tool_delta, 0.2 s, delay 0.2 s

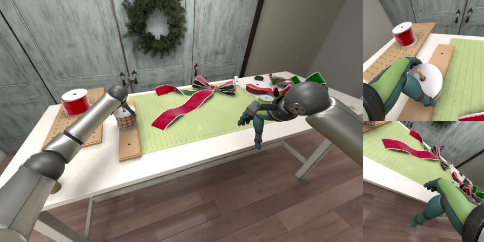R 238 352 381, 0 100 0, -14 0 99, 96, tips 15 -12 123, 21 106 124, 4 106 125, -13 107 122, -28 104 102. L -304 449 654, 19 92 34, 90 -2 -44, 96, tips 15 13 122, 21 -112 120, 4 -111 124, -13 -109 120, -28 -105 102. Camera 544, 0 62 79, 100 0 0

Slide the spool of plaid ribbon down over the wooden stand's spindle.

R500500500 L497500506500500500498t500496501i500502501m500507501r500500500l500499500
